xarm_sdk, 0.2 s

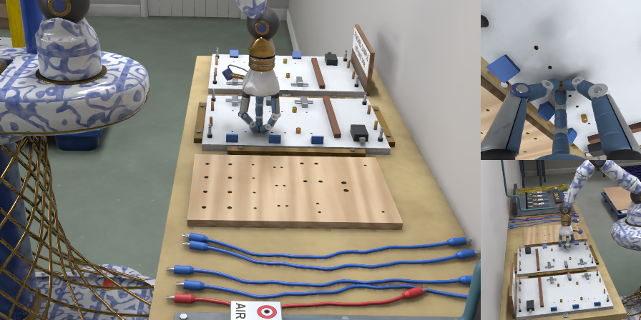R 496 -6 33, 0 0 -100, 87 49 0, 5, tips 0 -11 145, 9 6 145, -9 5 145. Base. Camera 427 -1410 681, 2 88 -47, 100 -1 2
arm.set_servo_cartesian([495.8, -6.3, 32.9, 179.9, 0.0, 119.4])
arm.set_gripper_position(30)
arm.move_thumb(0.0, -10.7, 145.2)
arm.move_index(9.2, 5.6, 145.2)
arm.move_middle(-8.9, 4.9, 145.3)
base.move(0.0, 0.0, 0.0)

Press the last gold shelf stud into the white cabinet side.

arm.set_servo_cartesian([495.7, -6.2, 19.8, 180.0, 0.0, 119.4])
arm.set_gripper_position(65)
arm.move_thumb(0.0, 7.8, 133.7)
arm.move_index(-14.5, -7.3, 127.7)
arm.move_middle(13.9, -8.9, 127.7)
base.move(-0.1, 0.0, 0.0)
